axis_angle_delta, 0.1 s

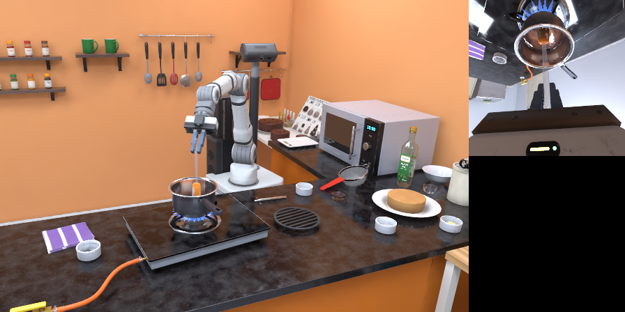R 505 -505 316, 50 -49 -71, 70 72 0, 11. Base. Camera 1650 -1088 740, -79 51 -33, 54 84 2

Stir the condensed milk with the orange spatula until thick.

position: 2.4 -2.2 -0.1; rotation: -0.60 0.73 -0.33 0.2; gripper: 0.0
